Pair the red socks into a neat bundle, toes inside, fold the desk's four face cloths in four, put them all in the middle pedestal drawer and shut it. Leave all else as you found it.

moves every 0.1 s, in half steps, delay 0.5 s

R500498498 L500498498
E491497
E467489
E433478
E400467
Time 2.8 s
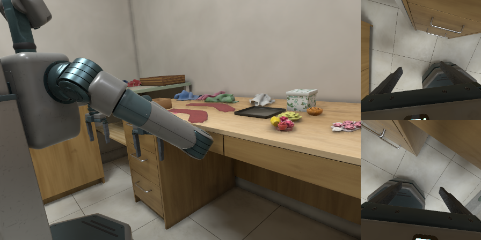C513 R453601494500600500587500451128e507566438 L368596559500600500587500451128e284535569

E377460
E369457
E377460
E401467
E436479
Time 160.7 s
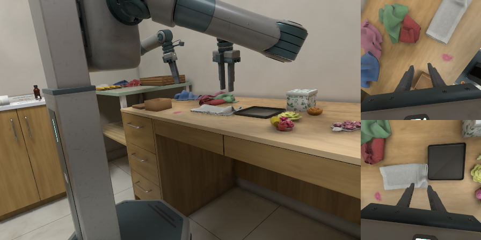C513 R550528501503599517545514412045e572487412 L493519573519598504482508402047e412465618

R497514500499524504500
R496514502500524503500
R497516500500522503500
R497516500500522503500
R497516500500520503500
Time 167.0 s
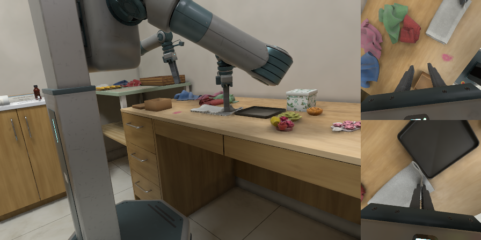C513 R549552505501600507488507401005e565501419 L493519573519598504482508402047e412465618

R500492500462500502500e509446587
R500494500461500504500e503448588
R500494500459500505500e496452590
R500496500462500505500e491458586
R498496499472500503500
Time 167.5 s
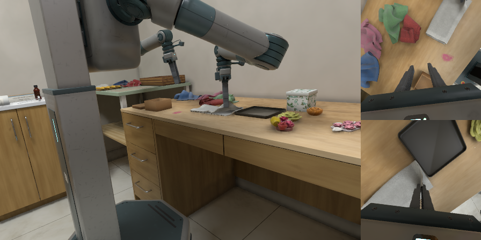C513 R549549506498598482488481402005e570489436 L493519574519598504482508402047e412465619

hold
hold
L500498497
hold
hold
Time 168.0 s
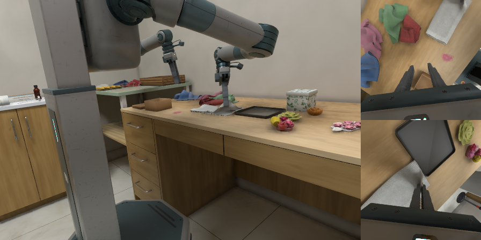C513 R549548506495589456489455411005e570480453 L493519574519598504482508402047e412465619

R502492504e502486507
R504486508503502500500e505476509
R504480511e507468514
R503480513e505470512
R504480514503500500500e504468517
R504480514e504468514
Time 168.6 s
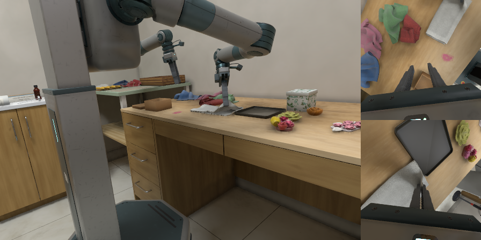C513 R549548506495588454489453412005e570479454 L493520574519598504482508402047e412465618

R504480514503500500500e504468514
R503482513e503472513
R502486507502500501500e501480511
hold
hold
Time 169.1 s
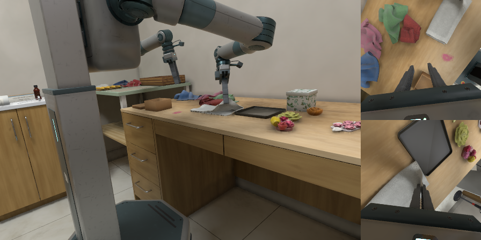C513 R550545509495589455489455411005e571472457 L493520574519598504482508402047e412465619

hold
R498512493497500500500e498494509
R495524491494500501500e496492515
R495532488493500499500e495490519
R493532486e496492515
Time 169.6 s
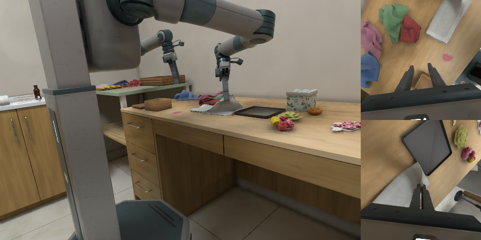C513 R551542511494590457489456411005e572468458 L493519574519598504482508402047e412465619

R496530483497500500500e498494509
R495526481e501496498
R498522480e502500494
R497516479500500500514
R497506479
